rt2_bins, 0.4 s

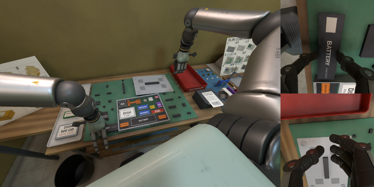R 525 -513 135, 0 1 -100, -97 22 0, 10, tips 0 -15 144, 23 13 147, 0 13 147, -23 13 146. L 372 69 38, 3 -1 -100, 97 -25 3, 32, tips 0 25 145, 23 -102 129, 0 -24 147, -23 -102 129. Base. Head -25 50. Camera 124 -34 550, 58 -27 -77, -42 -91 0

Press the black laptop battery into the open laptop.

0 128 128 128 128 128 128 234 128 128 128 128 128 128 128 128 128 128 128 128 128 128 129 128 128 128 226 128 121 128 128 128 128 128 128 128 128 128 128 128 128 128 128 128
